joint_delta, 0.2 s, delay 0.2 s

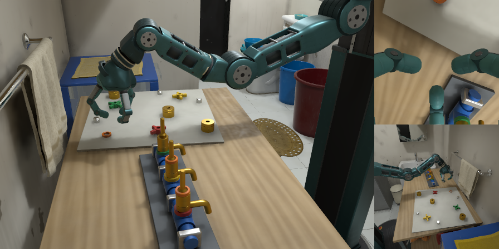R joints 16 61 61 -8 -77 -170, 699 -192 99, 9 -4 -99, -88 45 -10, 38, tips 0 -28 137, 24 14 136, -23 14 136. Torso joints 552. Base. Camera 968 602 504, -47 -75 -46, -85 53 0

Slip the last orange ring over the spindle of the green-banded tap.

R567527332518663499501t500500500i500500500m500501500 B500500500
